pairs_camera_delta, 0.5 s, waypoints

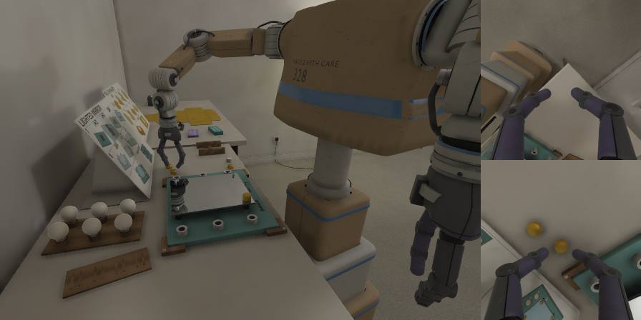R -257 13 942, -1 92 40, 91 17 -38, 35, tips 0 -27 146, 0 25 146. L 225 147 309, -1 92 39, -44 35 -83, 30, tips 0 24 146, 0 -23 147. Base. Camera 425, 1 -92 -39

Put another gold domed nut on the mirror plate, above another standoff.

R: position x=-1 y=+25 z=+10 rotation rx=-0.1 ry=-0.1 rz=+0.1 thumb thumb_x=+0 thumb_y=+1 thumb_z=+0 index index_x=+0 index_y=+0 index_z=+0 | L: position x=+0 y=+0 z=+0 grip=-1 index index_x=+0 index_y=+0 index_z=+0 | base forward=+0 left=+0 turn_left=+0.0
